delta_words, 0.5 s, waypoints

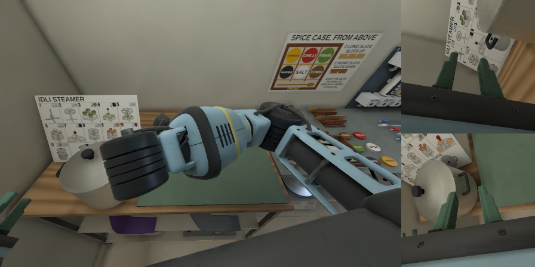R -158 315 223, -36 75 56, 91 42 2, 33. L -484 391 142, -1 0 100, -1 100 0, 32. Base. Head -12 45. Camera 571, 0 71 71, 100 0 0

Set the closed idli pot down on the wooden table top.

R right 118 away 31 ccw 6 L left 6 up 73 near 7 tipaway 0 B500500500
